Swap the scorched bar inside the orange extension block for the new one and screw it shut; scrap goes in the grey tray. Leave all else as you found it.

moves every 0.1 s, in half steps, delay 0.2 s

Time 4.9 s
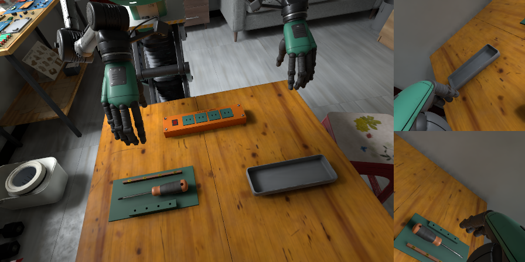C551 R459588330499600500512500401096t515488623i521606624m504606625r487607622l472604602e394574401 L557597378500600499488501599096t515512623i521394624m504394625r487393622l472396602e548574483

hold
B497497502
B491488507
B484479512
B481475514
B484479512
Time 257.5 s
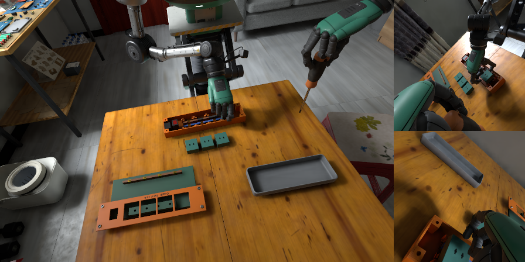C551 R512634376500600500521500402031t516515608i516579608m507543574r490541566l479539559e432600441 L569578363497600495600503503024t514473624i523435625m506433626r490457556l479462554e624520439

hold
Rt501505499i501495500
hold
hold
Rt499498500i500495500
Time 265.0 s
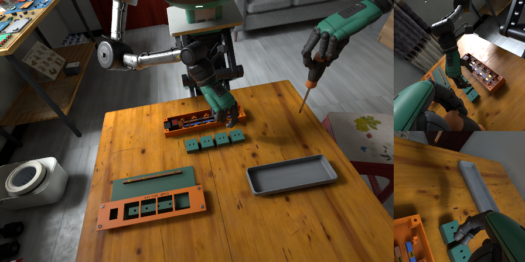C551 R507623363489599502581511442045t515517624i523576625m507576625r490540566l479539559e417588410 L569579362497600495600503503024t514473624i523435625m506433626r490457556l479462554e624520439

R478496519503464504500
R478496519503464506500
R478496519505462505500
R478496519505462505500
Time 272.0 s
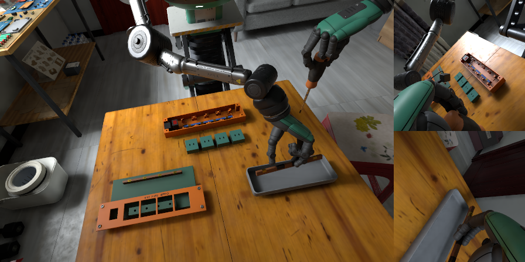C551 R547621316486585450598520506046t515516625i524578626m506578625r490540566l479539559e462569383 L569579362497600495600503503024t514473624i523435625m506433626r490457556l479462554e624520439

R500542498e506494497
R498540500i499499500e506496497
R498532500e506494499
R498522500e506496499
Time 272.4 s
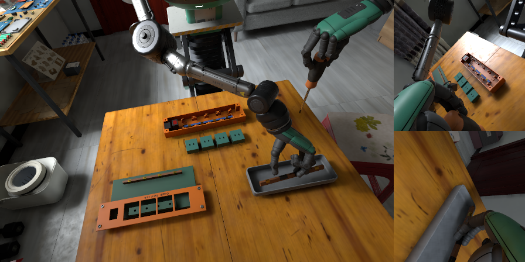C551 R549631314486585449598519505046t515516625i524577626m506577625r490540566l479539559e464567382 L569579362497600495600503503024t514473624i523435625m506433626r490457556l479462554e624520439

R500510500e504498499
R500504502
hold
Ri499502500
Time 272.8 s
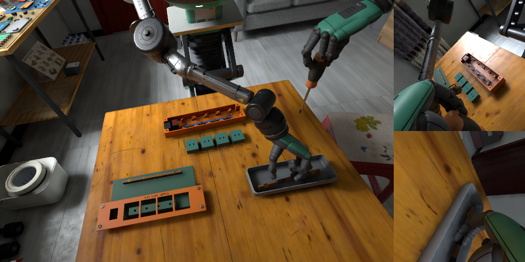C551 R549634314487585448598518505045t515516625i523576626m506577625r490540566l479539559e465566382 L569578362497600495600503503024t514473624i523435625m506433626r490457556l479462554e624520439

Rt508508500i498501500m498501500
Rt517516500i497498500m498495500
Rt517514499i496496499m498492502
Rt514508499i496494500m498492502
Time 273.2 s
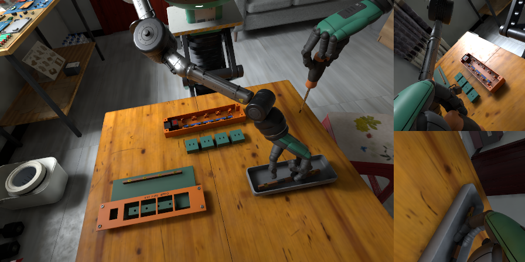C551 R549634314487585449598518505033t527527625i521575625m504574625r490540566l479539559e465567382 L569579362497600495600503503024t514473624i523435625m506433626r490457556l479462554e624520439

Rt508503499i496495500m498491502
Ri498498500m499491501
Rt503501499i500503500m501492501
Rt503501499i503508500m504490500
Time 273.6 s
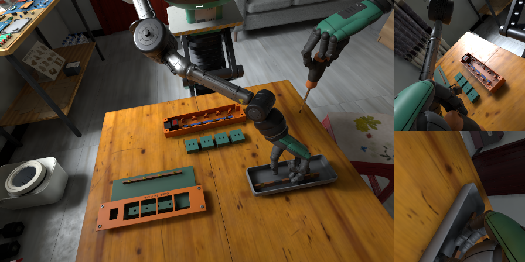C551 R548634314487585449598519505021t537531624i518569625m501566628r490540566l479539559e465567382 L569579362497600495600503503024t514473624i523435625m506433626r490457556l479462554e624520439

Rt502501499i506510500m504491499
Rt502501498i507510499
Rt500500499m501496499
Rt499499501i502504501
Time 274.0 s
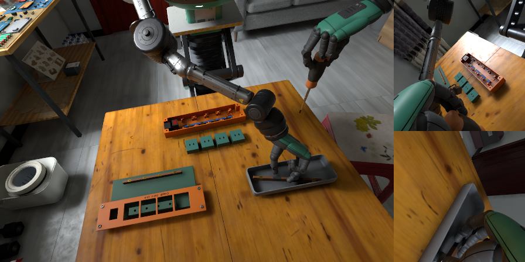C551 R549634314487585449598518505018t540533622i524578624m505555628r490540566l479539559e465566382 L569578362497600495600503503024t514473624i523435625m506433626r490457556l479462554e624520439

Rt498499502i497498502
R500502502i494493501
R501490506i494493501e491494493
R504476514i495492500e482488486
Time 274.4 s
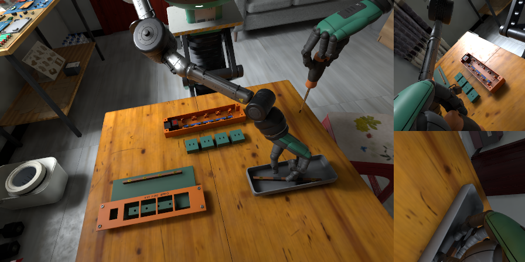C551 R549634315487585449598518505018t538532624i522575626m505553627r490540566l479539559e465567382 L569579362497600495600503503024t514473624i523435625m506433626r490457556l479462554e624520439

R505468520i499498500m500499500e478486485
R505470520i502502499
R502480512i503504499
Ri502503500
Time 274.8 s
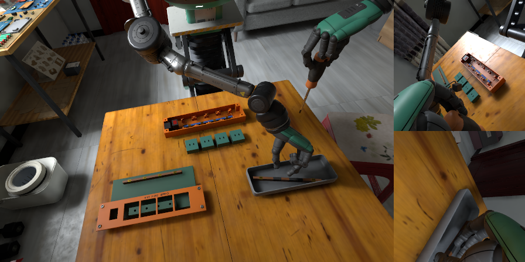C551 R550628318487585448598518505015t538532624i519571625m505552627r490540566l479539559e461564380 L569578362497600495600503503024t514473624i523435625m506433626r490457556l479462554e624520439

hold
hold
R500478512t477496501i503493500m501515499
R491460523502500502500t477490501i503498500m501522500
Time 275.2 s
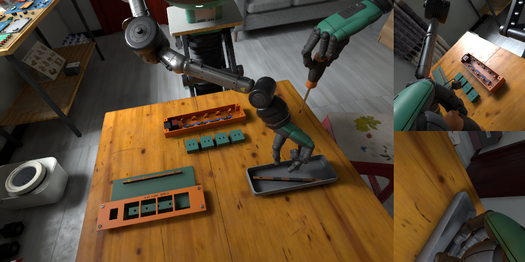C551 R549628318487585449598519505016t537532624i521573626m505553627r490540566l479539559e461564379 L569579362497600495600503503024t514473624i523435625m506433626r490457556l479462554e624520439

R460458521506500501500t483486500i502506500m501518498
R427472512512500502500t495489499m500512498
R399486499515500504500
R390494494517500504500
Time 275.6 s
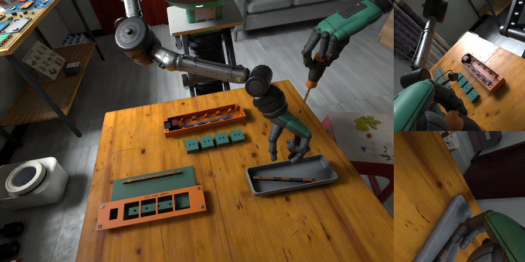C551 R542621322486587452598519506041t515519625i524576626m506574625r490540566l479539559e450564377 L569579362497600495600503503024t514473624i523435625m506433626r490457556l479462554e624520439

R388498491519500504500
R388498491519500504500
R388500491517500504500
R388500492517500506500e429484509
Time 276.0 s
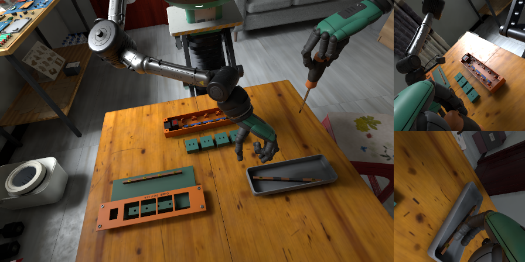C551 R517620321484592463597521509045t515517624i524578626m506577625r490540566l479539559e433563378 L569579362497600495600503503024t514473624i523435625m506433626r490457556l479462554e624520439

R388500491519500506500e435482509
R388498491519500504500e439484512
R386500491519500504500e444488517
R388500491517500504500e450486517
